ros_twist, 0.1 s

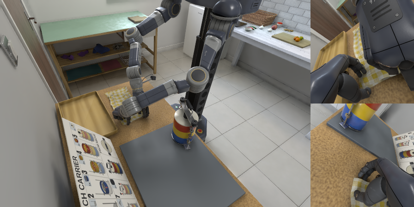R 484 158 15, 0 -2 -100, 19 98 -2, 33, tips 15 23 124, 24 72 125, 7 70 125, -10 40 66, -21 39 60. L 600 159 15, 0 -1 -100, -16 99 -1, 34, tips 15 -21 125, 24 -71 125, 6 -70 125, -10 -41 66, -21 -39 60. Base. Camera 772 743 707, -38 -61 -69, -86 51 2

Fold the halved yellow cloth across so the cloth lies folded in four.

right_twist: {linear: {x: -0.006, y: -0.005, z: 0.002}, angular: {x: 0.00, y: 0.00, z: 0.00}}
right_gripper: {position: 0.025}
right_thumb: {thumb_x: 0.000, thumb_y: 0.010, thumb_z: 0.001}
right_index: {index_x: 0.001, index_y: -0.013, index_z: 0.002}
right_middle: {middle_x: 0.000, middle_y: -0.023, middle_z: 0.000}
right_ring: {ring_x: 0.000, ring_y: 0.000, ring_z: 0.000}
right_little: {little_x: 0.000, little_y: 0.000, little_z: 0.000}
left_twist: {linear: {x: 0.006, y: -0.020, z: -0.002}, angular: {x: 0.00, y: 0.00, z: 0.00}}
left_gripper: {position: 0.017}
left_thumb: {thumb_x: 0.000, thumb_y: 0.000, thumb_z: 0.000}
left_index: {index_x: 0.000, index_y: 0.022, index_z: 0.000}
left_middle: {middle_x: 0.000, middle_y: 0.020, middle_z: -0.001}
left_ring: {ring_x: 0.000, ring_y: 0.000, ring_z: 0.000}
left_little: {little_x: 0.000, little_y: 0.000, little_z: 0.000}
cmd_vel: {linear: {x: 0.000, y: 0.000}, angular: {z: 0.00}}
